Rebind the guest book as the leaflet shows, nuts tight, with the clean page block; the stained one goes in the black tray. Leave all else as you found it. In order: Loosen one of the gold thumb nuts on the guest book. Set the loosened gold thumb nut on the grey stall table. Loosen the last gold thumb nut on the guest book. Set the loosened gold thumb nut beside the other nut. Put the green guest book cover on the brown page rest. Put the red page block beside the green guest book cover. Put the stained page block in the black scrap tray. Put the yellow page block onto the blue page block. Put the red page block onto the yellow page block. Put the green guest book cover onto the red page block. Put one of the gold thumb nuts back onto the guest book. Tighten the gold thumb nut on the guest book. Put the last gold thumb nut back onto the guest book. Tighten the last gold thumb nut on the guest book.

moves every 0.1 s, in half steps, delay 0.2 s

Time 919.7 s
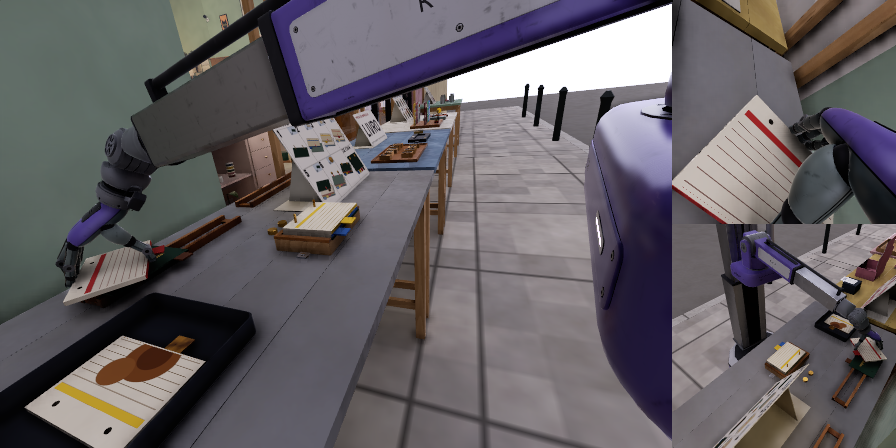C522 R388560374493598516413502452093t516481618i521611616m504611620r488610618l472600599e436505371

hold
R515476505
R531454514
R557442525500506500500
R578444536500512500500
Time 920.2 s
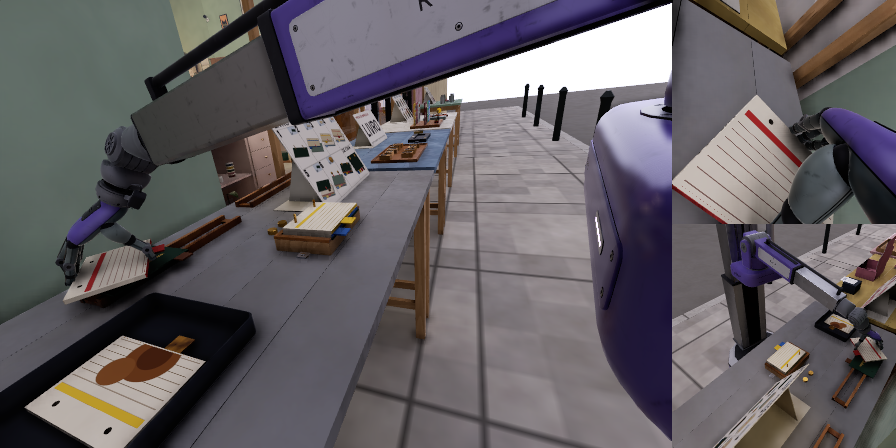C522 R390557375493598516413502452093t516481618i521611615m504611620r487610618l472600599e439501372

R596464545497520501500t497531504m501485503r501493503
R605486550497528501500
R610496553500530500500
R610498553500530500500
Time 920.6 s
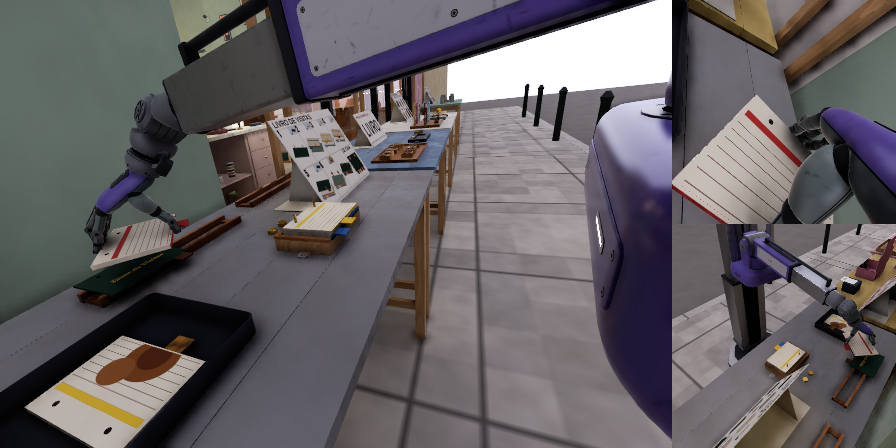C522 R407548383494599516408501462093t515482618i521611615m504611621r488611618l472600599e458495376

R613498552500530500500
R609498550500530500500t496530504
R611498551498532499500
R612498554498532499500t496529504i499481506
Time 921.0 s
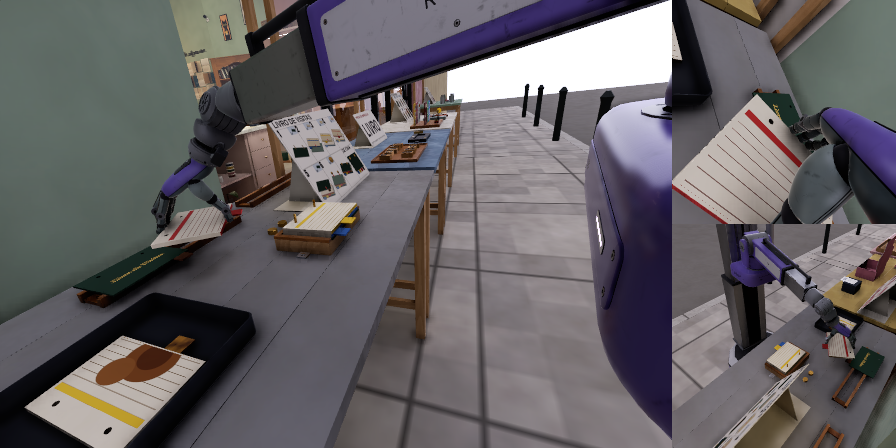C522 R431548394497599516401500483093t516482618i522611615m504611621r488610618l472600599e481494378

R610500553501530498500
R612500554501530498500t496527504i500482506m500486503r501494502
R610498553500530500500
R609498555500530500500t496526504
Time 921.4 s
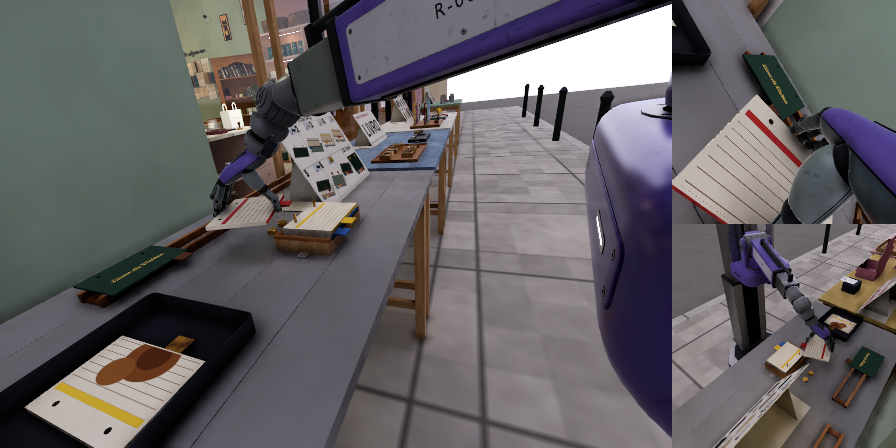C522 R454548405500599515400499506093t515482618i521611615m504611621r488610618l472600599e501494381

R606500553500530500500t496525504i500483505
R599504548501528498500t496523504i499484505m500487502
R571518533501520498500
R538530517501510498500t497524504
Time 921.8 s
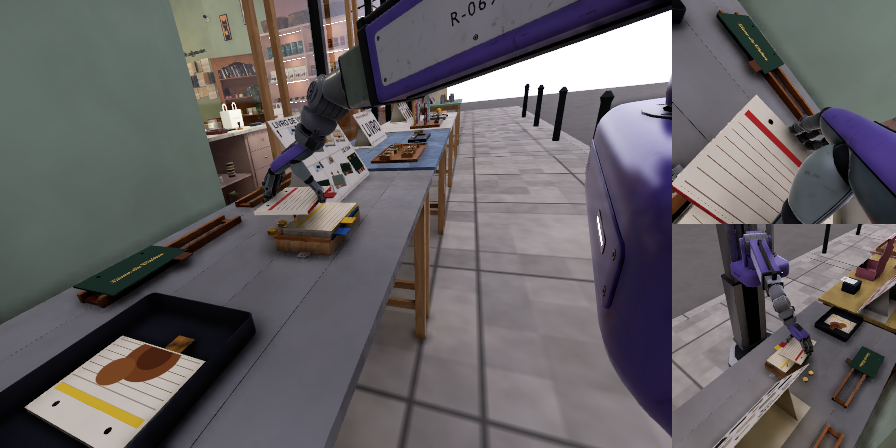C522 R477549416502599514404498528093t515481618i522611616m504611621r488610618l472600599e519494384

R515522506501504498500t498526505i500484506m500487503
R504508502t498528505i500483506
Rt498529505
Rt498526504i499484505r500495502
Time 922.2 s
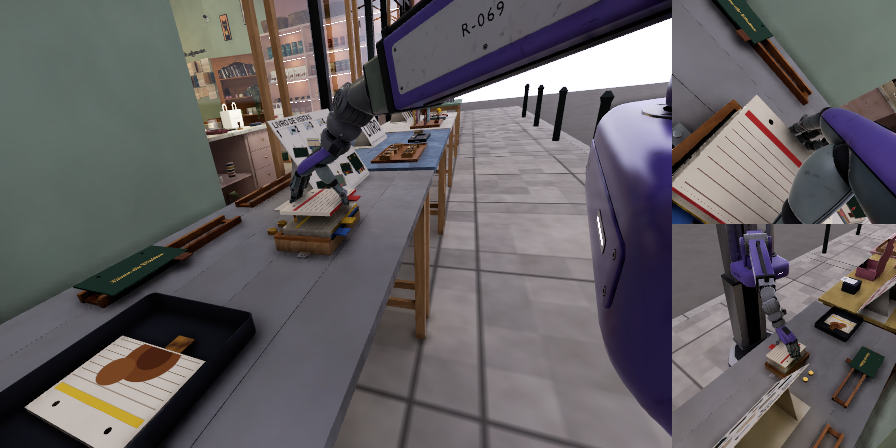C522 R485553419504599514406499535093t514481618i522611616m504611621r488610618l472600599e523498385

Rt498522504i499486505m500489502
Rt498519504i500487504r500496502
Rt498518504i500488504
R499500497
